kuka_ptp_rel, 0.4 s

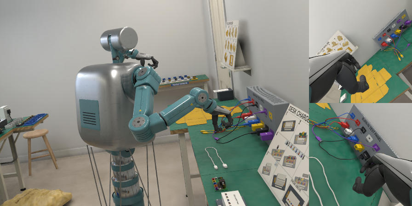R joints -44 24 73 131 67 -72 -9, 206 -547 929, 6 -3 -100, 95 -30 7, 7, tips 18 31 107, 18 63 108, 6 44 74. L joints 71 44 -24 127 78 -91 22, 442 154 1172, 18 -18 -97, -69 68 -26, 13, tips 17 -28 107, 17 -67 108, 6 -44 74. Torso joints 299. Base. Camera -1052 -1556 1424, 64 74 -20, 73 -67 -15

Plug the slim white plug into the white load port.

R: PTP_REL {A1 -1.22, A2 -15.22, A3 -0.93, A4 -2.07, A5 -9.60, A6 5.80, A7 0.51}
